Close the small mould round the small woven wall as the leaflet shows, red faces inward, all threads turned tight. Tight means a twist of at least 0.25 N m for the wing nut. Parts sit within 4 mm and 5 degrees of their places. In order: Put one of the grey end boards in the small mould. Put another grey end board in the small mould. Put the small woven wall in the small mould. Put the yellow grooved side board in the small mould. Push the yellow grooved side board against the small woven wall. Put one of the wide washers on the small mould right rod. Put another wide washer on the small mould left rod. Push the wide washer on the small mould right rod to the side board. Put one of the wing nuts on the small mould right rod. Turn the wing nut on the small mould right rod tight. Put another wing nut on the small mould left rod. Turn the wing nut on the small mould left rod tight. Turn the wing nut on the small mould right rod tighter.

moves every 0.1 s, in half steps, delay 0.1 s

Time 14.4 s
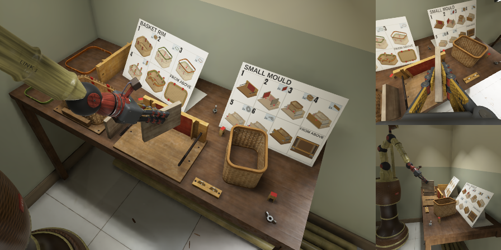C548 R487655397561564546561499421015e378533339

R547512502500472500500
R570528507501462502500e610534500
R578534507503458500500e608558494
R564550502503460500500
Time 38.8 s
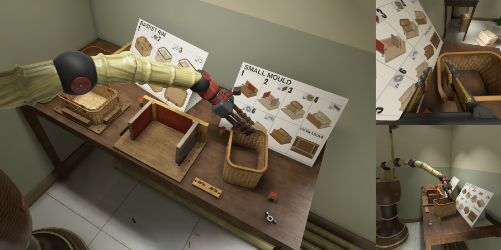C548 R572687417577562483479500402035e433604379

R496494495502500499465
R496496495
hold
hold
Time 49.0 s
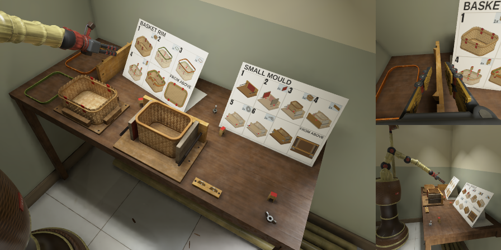C548 R416683531541558570586500449038e359592393

hold
R499496496502500499500
hold
hold
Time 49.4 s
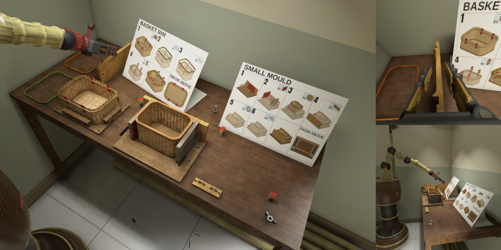C548 R416682531541557571586500450038e359594393

hold
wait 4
R499494496
hold
hold
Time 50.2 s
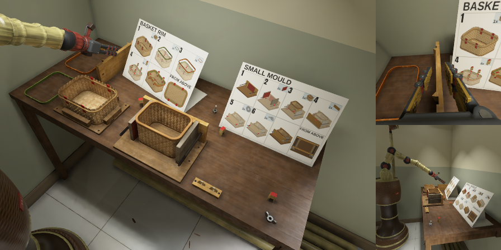C548 R416683531541557571586500450038e359594392

hold
R504510505500498500500
R509526516502498499500
R514536522
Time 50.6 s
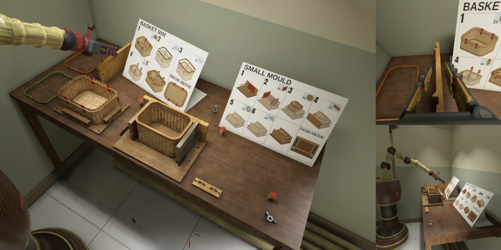C548 R417683531541557571587500450038e360594393

R515538524e514542539
R515532524e518532544
R513530520e516528541
R509522516
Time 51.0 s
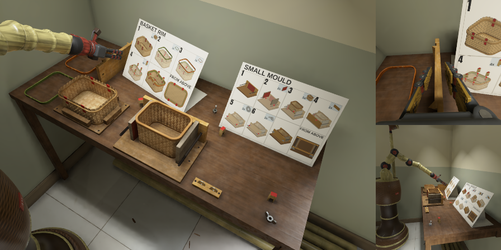C548 R420692537541557571587500450038e362602399

R506516511
R504506505
hold
hold
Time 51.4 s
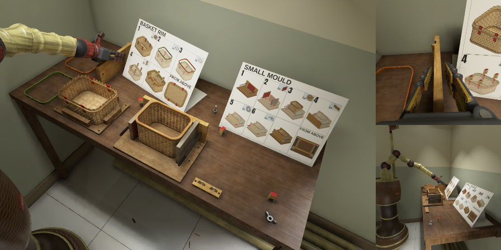C548 R422697541541557571587500450038e364606403

R498494497499500498462
hold
hold
hold
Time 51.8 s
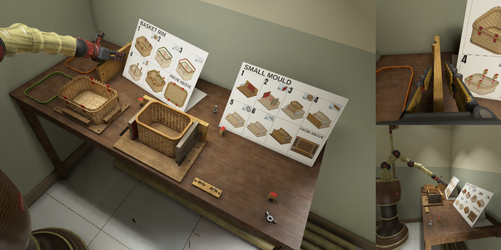C548 R422697541541557571587499450038e364606404

hold
hold
hold
hold
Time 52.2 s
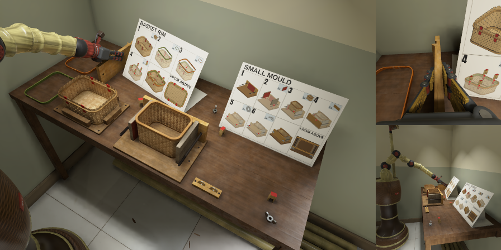C548 R422697541541557571587499450018e364606404

hold
hold
hold
hold
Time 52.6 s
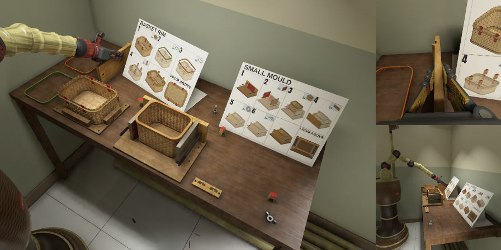C548 R422697541541557571587499450017e364606404

R499470496
R499442496
R499404498
R498384497
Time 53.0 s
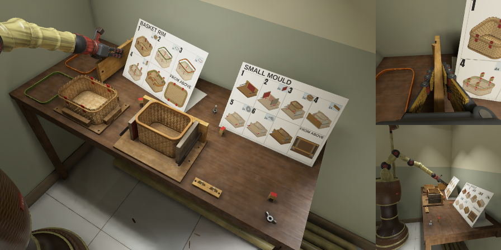C548 R422693541541557571587499450017e364601403

R498370497
R499366496
R500366493503502500500
R500366487504506499500
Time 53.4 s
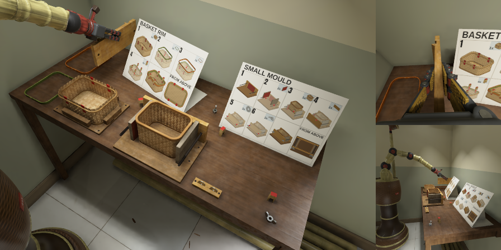C548 R422665540541557571587499450017e364578402

R501370474506510498500
R503372460508516497500
R511380444508522497500
R522392429505528496500
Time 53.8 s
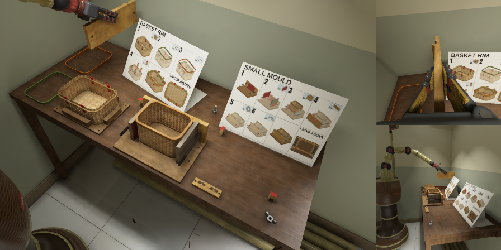C548 R423639534548553569582501442017e360560395

R533414410503532498500
R540440397503536500500
R546468388501538502500
R547488382498538501500
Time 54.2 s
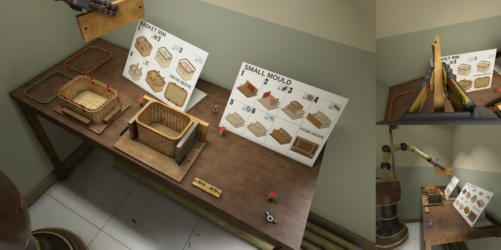C548 R430624515564551557566502425017e356548384

R547506380498538501500
R546512378498538501500
R544516379497538502500
R542520379497536502500
